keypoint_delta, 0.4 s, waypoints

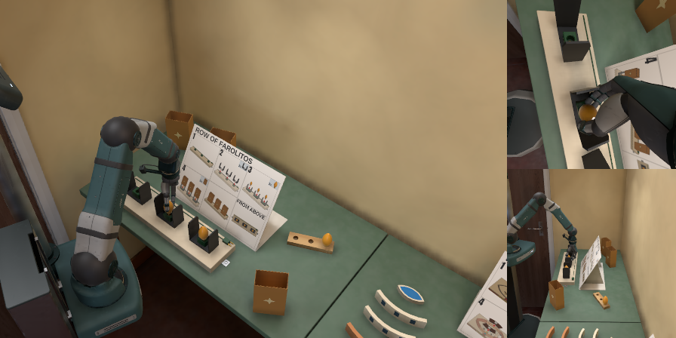R -274 1357 1171, -2 80 -60, 3 60 80, 35, tips 15 22 124, 24 72 125, 7 71 125. Base. Camera 1451, 2 70 71, 100 -2 0

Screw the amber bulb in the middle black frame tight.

R547500481389511558426491516t501511498i499494499m499494498
